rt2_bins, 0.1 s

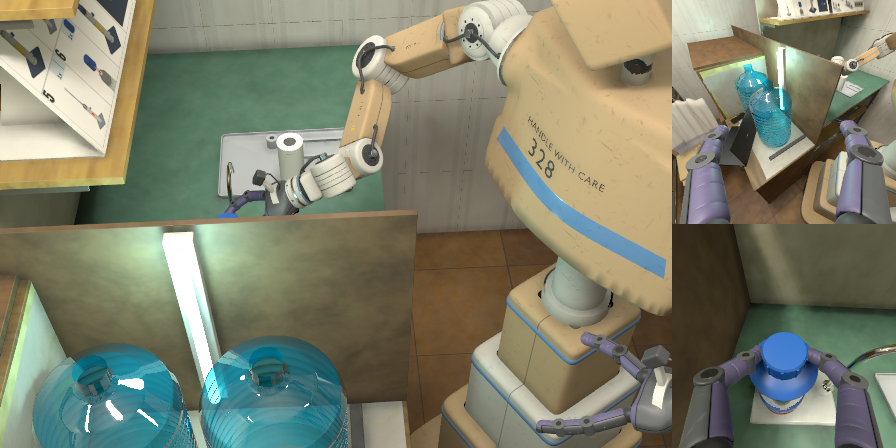R 468 -470 205, 73 -45 -51, -53 -85 0, 44, tips 0 -30 146, 0 31 146. L 337 250 477, 38 -83 -41, -91 -42 1, 126, tips 0 75 146, 0 -74 147. Base. Camera 897 595 1463, -35 -56 -75, -83 56 -3

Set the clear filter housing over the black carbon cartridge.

0 128 128 125 128 128 128 196 128 128 128 128 128 128 128 128 128 128 128 128 0 128 128 128 128 128 128 128 128 128
